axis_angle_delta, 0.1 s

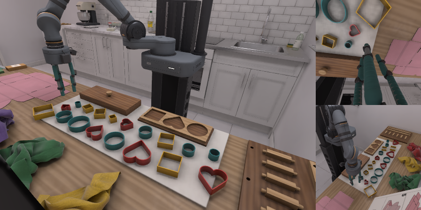R 467 -292 72, 0 0 -100, 81 -59 0, 50. Camera 901 440 437, -76 -41 -50, -49 87 4

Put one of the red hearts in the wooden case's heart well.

position: 3.0 3.0 0.0; rotation: -0.14 0.29 -0.95 0.5
